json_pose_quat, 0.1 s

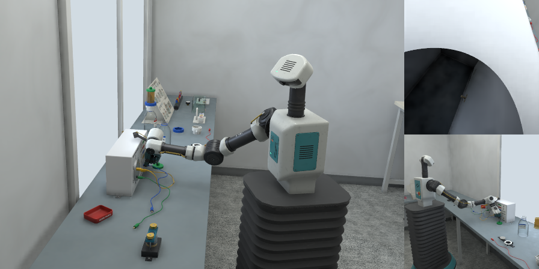R 536 -597 31, 28 8 -96, -30 -94 -17, 0, tips 18 36 106, 19 56 108, 6 45 63, -10 43 56, -22 42 51. Base. Camera 687 1400 896, -21 -93 -32, -98 20 5
{"arm": {"position": [0.536, -0.597, 0.031], "rotation": [0.062, -0.975, 0.163, -0.136], "gripper": 0.000, "thumb": [0.018, 0.036, 0.106], "index": [0.019, 0.056, 0.108], "middle": [0.006, 0.045, 0.063], "ring": [-0.010, 0.043, 0.056], "little": [-0.022, 0.042, 0.051]}, "base": [0.000, 0.000, 0.000]}

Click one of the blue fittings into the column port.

{"arm": {"rotation": [0.062, -0.975, 0.164, -0.136], "thumb": [0.023, 0.063, 0.085], "index": [0.026, 0.029, 0.084]}}
